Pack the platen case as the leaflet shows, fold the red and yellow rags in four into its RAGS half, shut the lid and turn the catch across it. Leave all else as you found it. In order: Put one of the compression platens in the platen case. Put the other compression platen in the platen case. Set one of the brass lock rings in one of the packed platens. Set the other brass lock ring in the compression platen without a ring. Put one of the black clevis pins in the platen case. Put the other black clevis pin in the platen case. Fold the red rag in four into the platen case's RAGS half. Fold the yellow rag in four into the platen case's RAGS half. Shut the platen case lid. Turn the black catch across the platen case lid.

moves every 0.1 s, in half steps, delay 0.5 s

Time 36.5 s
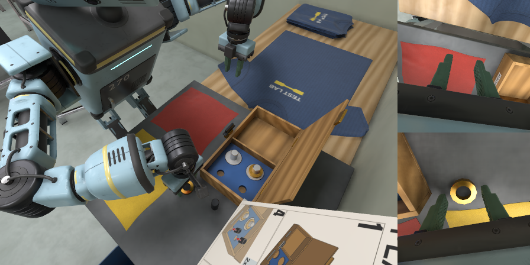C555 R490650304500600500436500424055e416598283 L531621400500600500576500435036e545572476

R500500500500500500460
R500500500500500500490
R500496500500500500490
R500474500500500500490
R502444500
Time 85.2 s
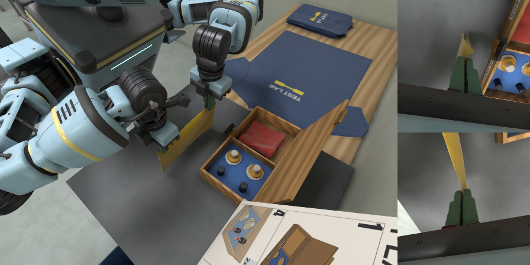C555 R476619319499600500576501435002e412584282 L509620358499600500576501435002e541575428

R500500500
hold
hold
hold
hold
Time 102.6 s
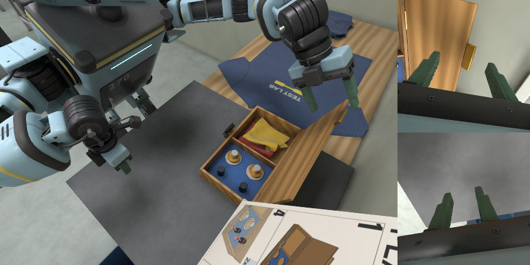C555 R445630311500600500577500436036e377590279 L581592328551574457557433452074e539573425

L435502558497500497500
L427510565497500497500
L424516568499500498500e519500568
L422524568497500495500e514500563
L424530566497500495500e511504558
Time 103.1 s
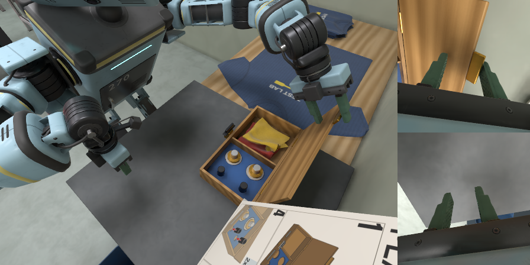C555 R445631311500600500577500436036e377590278 L582599326551573455555432452052e541576425

L430546561497500495500
L437562555495498495500
L448578545497498497497
L456586537497500497500
L469578527
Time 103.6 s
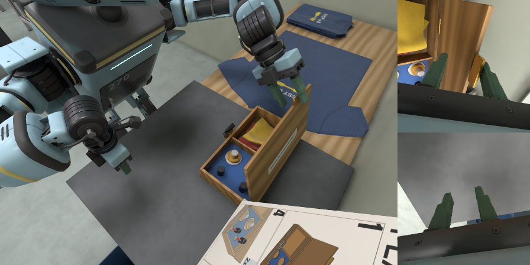C555 R445631311500600500577500436036e377590279 L562601343554569452552428454052e547577445

L479566520
L487550511500500500500e501522502
L493536504e499512496
L498524501
L498518501
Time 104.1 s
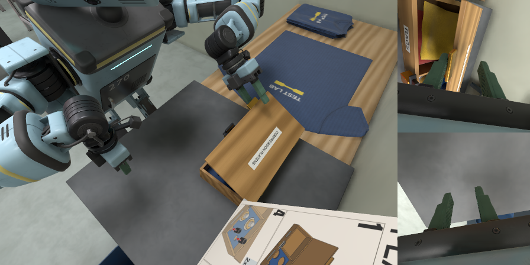C555 R445630311500600500577500436036e377590278 L546619357557565450549424458049e549585455

L498512501
L500508500
L500506500
L500504500
L500504500
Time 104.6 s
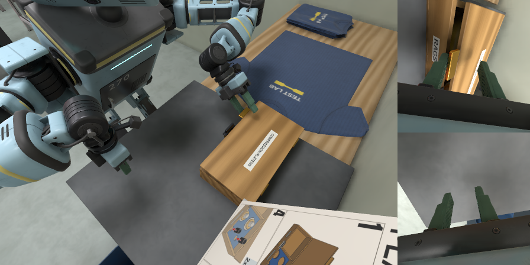C555 R445630311500600500577500436036e377590279 L543632360558564449549423458049e550591455

L500506500
L500506500
L500504500
L500504500
L500506500
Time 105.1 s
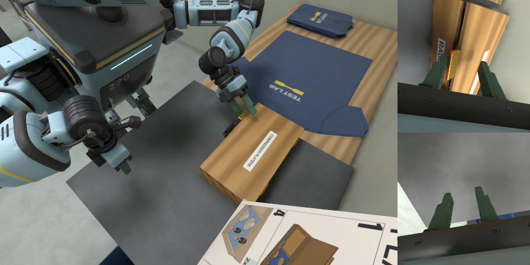C555 R445631311500600500577500436036e377590279 L543635361558564449549423458049e550592455

hold
L500504500
L500504500
L500504500
hold
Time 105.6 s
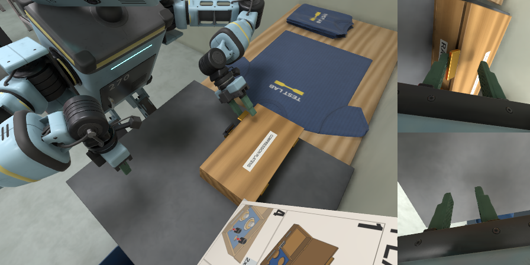C555 R445631311500600500577500436036e377590278 L542636361557564449549423458049e550593455

L500502500
hold
hold
L482480516
L465456527
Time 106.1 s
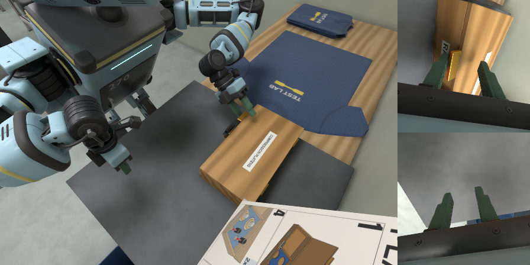C555 R445631311500600500577500436036e377590278 L543637361558564449549423458049e550594455

L469432511502500500500
L480426489507500506495
L480452471525498526500
L475484465542498547490
L469498458548500557500
L466500453546500556500
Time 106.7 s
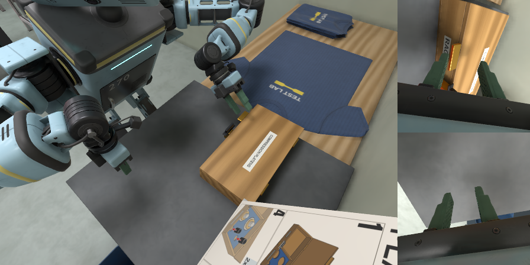C555 R445630311500600500577500436036e377590278 L538631364557564449549424458049e550592456

L466498455543500552496
L469498460538500546500
L478498470529500534500
L491498487513500515500
hold
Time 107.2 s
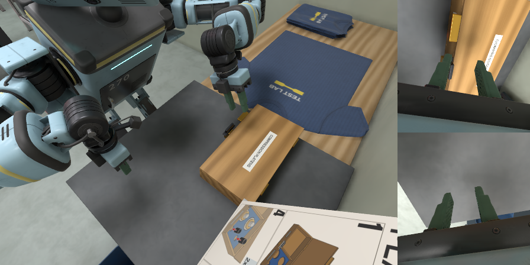C555 R445631311500600500577500436036e377590278 L531623355530592475570461440039e547583442

L501500502500500500500
hold
hold
hold
L499518496
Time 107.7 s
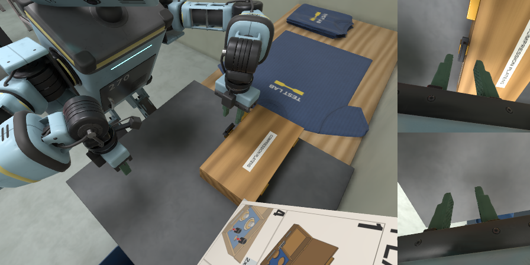C555 R445631311500600500577500436036e377590278 L525622347500600500575500434035e540582422

L498536493498498500500
L498546493
L499544496500498500500
L499540498
L499532498
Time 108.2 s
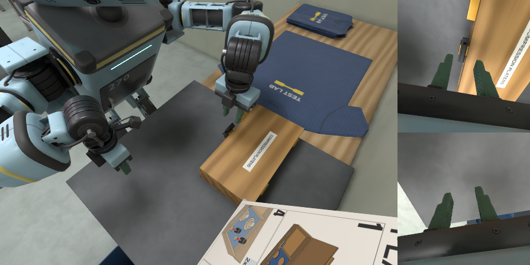C555 R445630311500600500577500436036e377590278 L525622347500600500575500434035e540582422

L500518500
hold
hold
L500500500500500500465
hold
